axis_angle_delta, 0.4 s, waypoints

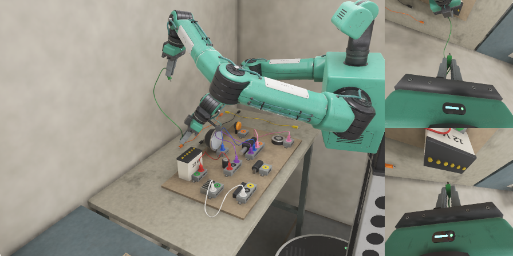R 703 109 1032, 58 18 -79, -29 96 0, 11. L 729 124 1343, 32 -3 -95, 10 100 0, 11. Base. Camera 218 1276 1740, 31 -83 -46, -95 -32 -6

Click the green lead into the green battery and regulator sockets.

right position: -8.1 3.2 0.4; rotation: 0.03 -0.10 -0.99 14.3; gripper: 0.0
left position: -1.4 5.8 -7.3; rotation: -0.08 -0.37 -0.92 10.1; gripper: 0.0
base: 0.0 0.0 0.0
